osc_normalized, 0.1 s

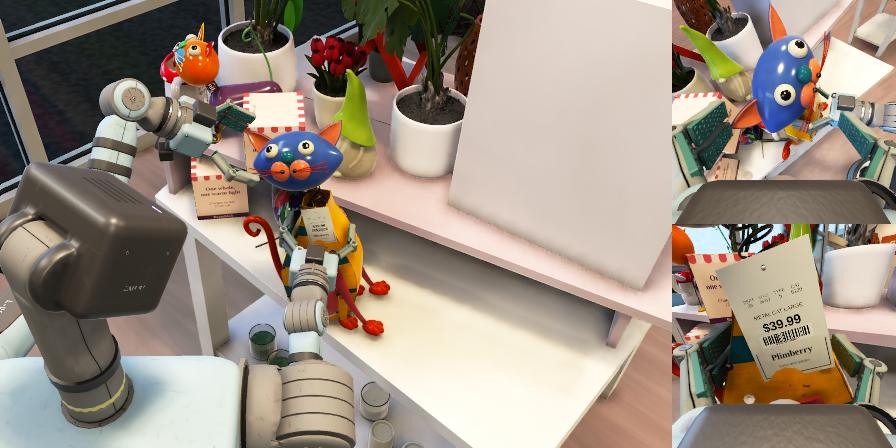R 582 -232 230, 99 -12 0, -12 -99 -6, 107. L 567 -112 416, 24 -78 -58, -97 -14 -21, 120. Camera -346 -208 1101, 73 -4 -68, -3 -100 3

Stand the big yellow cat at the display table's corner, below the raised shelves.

[-0.004, 0.037, -0.001, -0.031, 0.002, 0.054, -0.57, -0.011, 0.027, 0.020, 0.035, -0.001, 0.007, -1.00]
